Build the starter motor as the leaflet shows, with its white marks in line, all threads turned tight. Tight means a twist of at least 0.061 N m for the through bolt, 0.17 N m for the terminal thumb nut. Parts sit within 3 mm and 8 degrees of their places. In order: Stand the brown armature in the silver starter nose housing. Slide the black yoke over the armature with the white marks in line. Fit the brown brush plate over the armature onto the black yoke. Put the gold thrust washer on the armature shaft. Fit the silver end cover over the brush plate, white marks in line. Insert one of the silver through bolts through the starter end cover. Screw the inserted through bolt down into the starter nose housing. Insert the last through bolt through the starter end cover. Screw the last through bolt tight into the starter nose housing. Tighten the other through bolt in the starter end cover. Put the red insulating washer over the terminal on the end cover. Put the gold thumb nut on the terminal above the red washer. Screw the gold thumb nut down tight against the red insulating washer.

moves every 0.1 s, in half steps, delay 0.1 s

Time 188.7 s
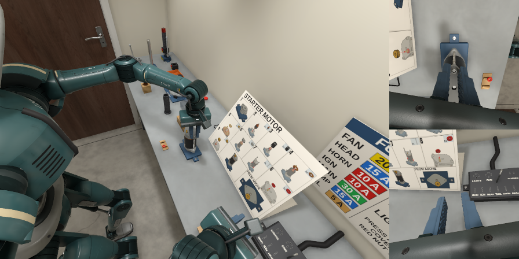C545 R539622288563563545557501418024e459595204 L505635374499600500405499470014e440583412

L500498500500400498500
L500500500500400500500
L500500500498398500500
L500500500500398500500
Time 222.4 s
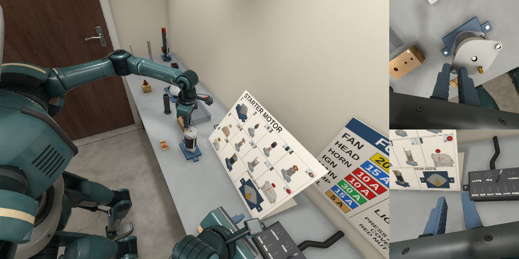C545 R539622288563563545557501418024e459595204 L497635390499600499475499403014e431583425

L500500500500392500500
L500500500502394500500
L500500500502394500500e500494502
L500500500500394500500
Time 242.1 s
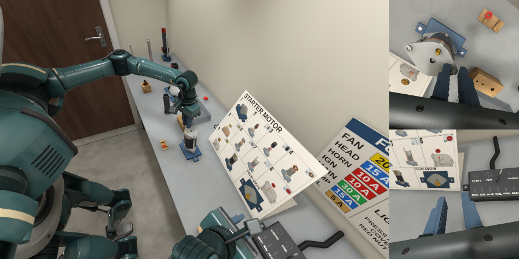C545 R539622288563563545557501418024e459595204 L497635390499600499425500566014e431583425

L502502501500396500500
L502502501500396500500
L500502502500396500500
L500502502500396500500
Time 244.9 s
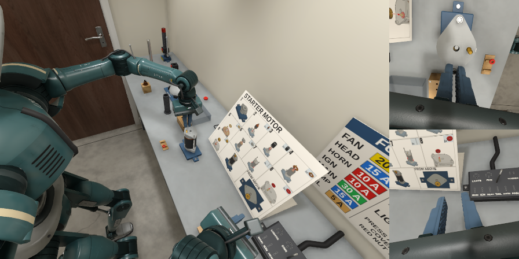C545 R539622288563563545558501418024e459595204 L497635390500600499403500475007e431583425

L500502500500552500500
L500502500500552500500
L500502500500552500500
L500502500500554500500
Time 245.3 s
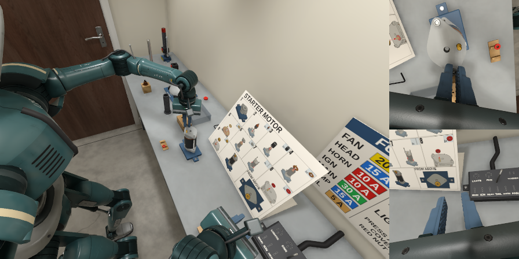C545 R539622288563563545557501418024e459595204 L497635390500600499401500514007e431583425

L500502500500552500500
L500502500500552500500
L500502502500552500500
L500502502500552500500
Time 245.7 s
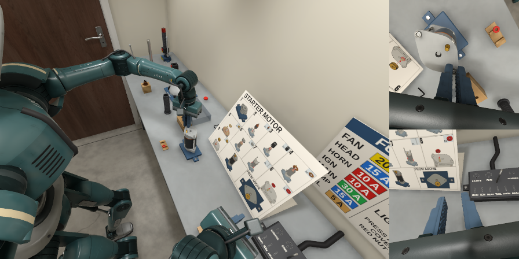C545 R539622288563563545558501418024e459595204 L497635390500600499414500551007e431583425

L500502500500552500500
L500502500502552500500
L500502500502544500500
L500502500500524502500
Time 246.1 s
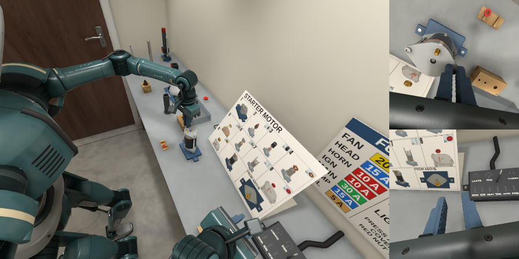C545 R539622288563563545558501418024e459595204 L497635390500600499439501579007e431583425

hold
hold
L500502500500500500510
L500502500500500500507
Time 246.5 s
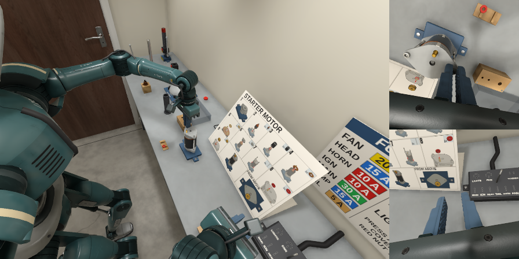C545 R539622288563563545557501418024e459595204 L497635390499600499445500583007e431583425

hold
hold
hold
hold
L501490498500452500500
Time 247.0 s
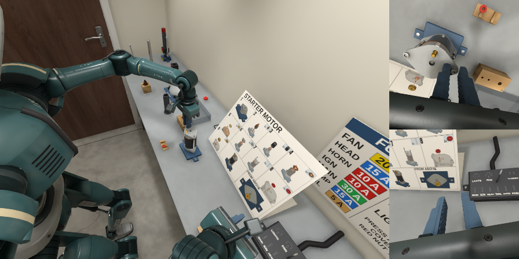C545 R539622288563563545558501418024e459595204 L497635390499600499445500583014e431583425

L503480495500406500500
L504476493500390500500
L505480488500390500500
L510488483500388500500
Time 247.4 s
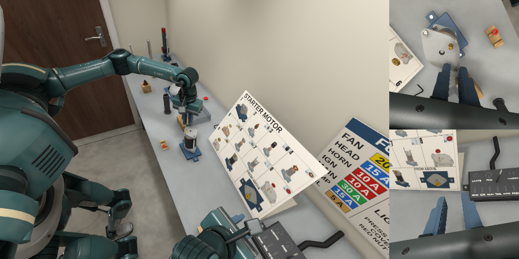C545 R539622288563563545557501418024e459595204 L498631389499600499405500532014e431582424

L511494477500388500500e516490482
L512498474500390500500e512488483
L512498474500390500500e512496483
L512500474500388500500e515500480
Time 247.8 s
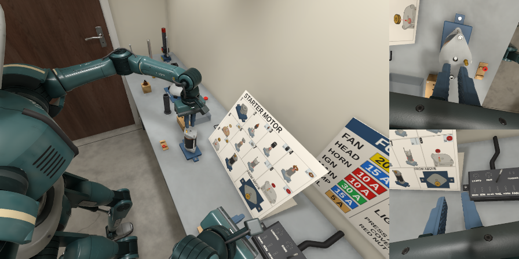C545 R539622288563563545557501418024e459596204 L500630384499600499413499452014e434580421

L512500474500388500500e514496480
L512500474500390498500
L513500476500390498500
L511502479500388500500
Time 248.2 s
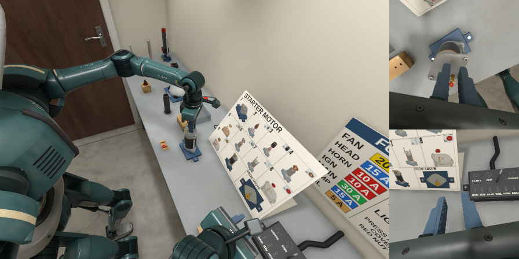C545 R539622288563563545557501418024e459596204 L503630378500600499478499403014e437579416

L510504481500388500500
L506508484500390500500
L503512489500390500500
L503514495500388500500
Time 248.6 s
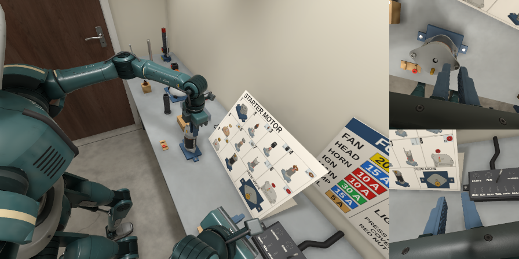C545 R539622288563563545557501418024e459596204 L504631374500600499557500418014e440580413

L501514498500388500500
L501514498500390500500
L500514498500396500500
L500508500500436500500
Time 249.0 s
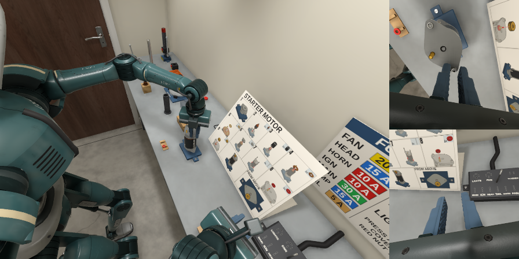C545 R539622288563563545558501418024e459596204 L505634374500600500599500487014e440581412

L500502500500478500500
L500500500
hold
L498500500500500500486
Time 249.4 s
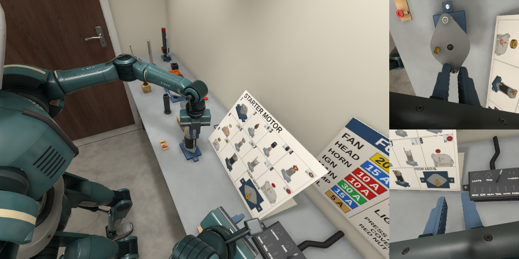C545 R539622288563563545558501418024e459596204 L505635373499600500600501506014e440581412

hold
hold
hold
L500500500500508500500
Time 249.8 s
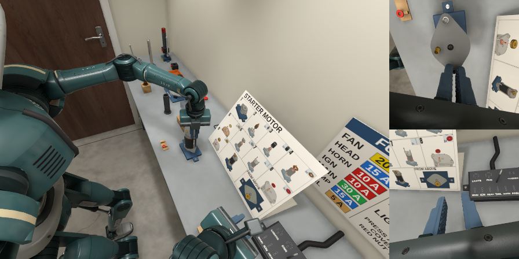C545 R539622288563563545557501418024e459596204 L505635373500600500600500506007e440581412

L500500500500544500500
L500500500500582500500
L500500502500598500500
L500500502500602500500
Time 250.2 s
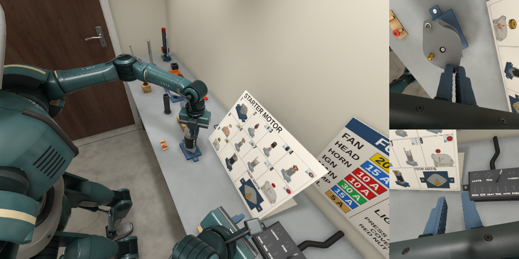C545 R539622288563563545558501418024e459596204 L505635373500600500594500466007e440581412

L500500502500602500500
L500500500500602500500
L500500500500604500500
L500500500502604500500
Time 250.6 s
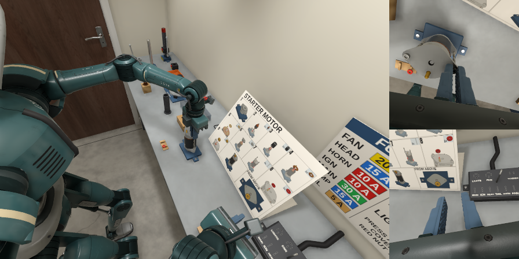C545 R539622288563563545558501418024e459596204 L504635374500600499544499410007e440582412

L500500500502604500500
L500500500500602500500
L500500500500602500500
L500500500500604500500
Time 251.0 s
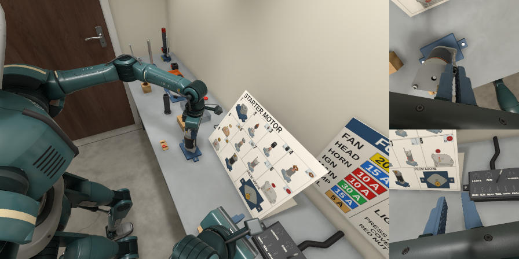C545 R539622288563563545558501418024e459596204 L504635374500600499468499405007e440582412

L500500500500604500500
L500500500502604500500
L500500500502604500500
L500500500500600500500
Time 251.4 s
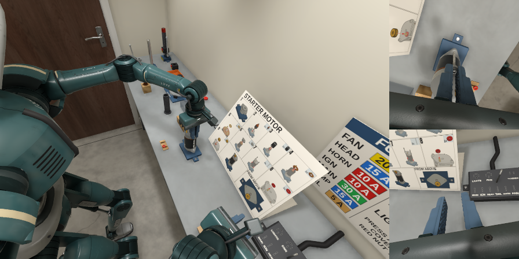C545 R539622288563563545557501418024e459596204 L505635374500600500411500455007e440582412

L500500500500582500500
L500500500500562500500
L500500498500554500500
L500500498500552500500
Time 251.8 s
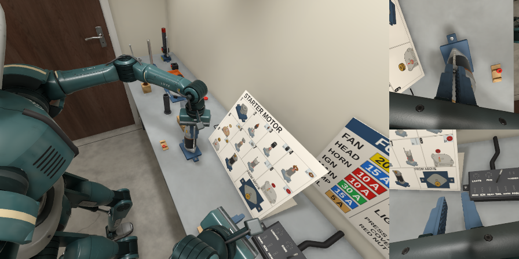C545 R539622288563563545558501418024e459596204 L505635374500600499401500510007e440582412

L500500500500552500500
L500500500500552500500
L500500500500552500500
L500500500500554500500
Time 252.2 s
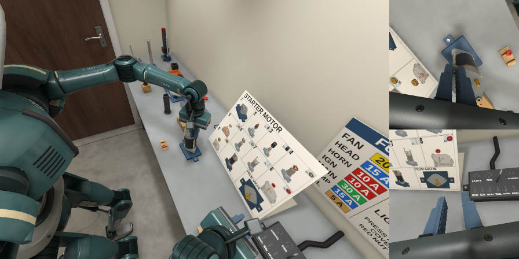C545 R539622288563563545558501418024e459596204 L505635374500600499412500547007e440583412

L500500500500552500500
L500500500500552500500
L500500500502552500500
L500500500502552500500
